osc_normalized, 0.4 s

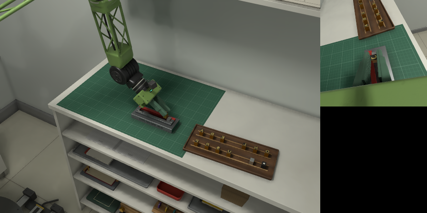R 941 -50 63, 58 -55 -59, -69 -73 0, 16. Base. Camera 664 -960 924, 20 73 -65, 97 -25 1

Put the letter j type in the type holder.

[0.003, -0.005, -0.088, 0.000, 0.000, 0.000, 1.00, 0.000, 0.000, 0.000]
